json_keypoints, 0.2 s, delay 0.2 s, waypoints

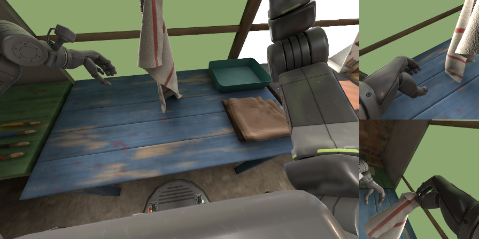R 569 -20 1310, 21 49 -85, 57 64 51, 0, tips 17 46 122, 20 60 126, 4 55 124, -12 51 121, -28 53 109. L 532 198 1033, 0 -38 -93, -99 12 -5, 52, tips 15 -14 124, 21 -80 125, 4 -80 126, -12 -81 122, -28 -82 109. Base. Head -8 52. Camera 101 -9 1336, 55 -9 -83, -14 -99 1
{"right": {"points": [543.7, -77.8, 1411.9, 563.0, -26.0, 1304.9, 574.5, -13.2, 1315.1], "thumb": [17.3, 46.2, 121.8], "index": [20.4, 59.9, 126.2], "middle": [4.2, 54.7, 124.0], "ring": [-12.4, 50.8, 121.4], "little": [-28.1, 52.7, 109.1]}, "left": {"points": [531.9, 243.6, 1144.1, 496.3, 202.2, 1031.4, 567.4, 193.9, 1034.7], "thumb": [15.1, -13.6, 124.4], "index": [21.1, -80.3, 125.3], "middle": [3.9, -79.9, 125.5], "ring": [-12.5, -81.0, 121.7], "little": [-27.9, -82.1, 109.4]}, "base": [0.0, 0.0, 0.000], "head": [-0.139, 0.908]}

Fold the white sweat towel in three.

{"right": {"points": [531.7, -64.3, 1409.6, 559.2, -16.8, 1302.4, 572.7, -6.1, 1312.4], "thumb": [20.7, 77.2, 102.8], "index": [19.1, 34.2, 114.5], "middle": [4.8, 45.8, 119.4], "ring": [-12.4, 51.6, 121.5], "little": [-27.9, 53.6, 109.1]}, "left": {"points": [529.4, 245.2, 1132.7, 493.3, 209.4, 1018.2, 564.6, 202.1, 1020.5], "thumb": [15.2, -13.3, 124.4], "index": [21.0, -80.6, 125.3], "middle": [3.9, -79.3, 125.5], "ring": [-12.4, -81.2, 121.7], "little": [-27.9, -81.3, 109.3]}, "base": [0.0, 0.1, 0.000], "head": [-0.141, 0.908]}
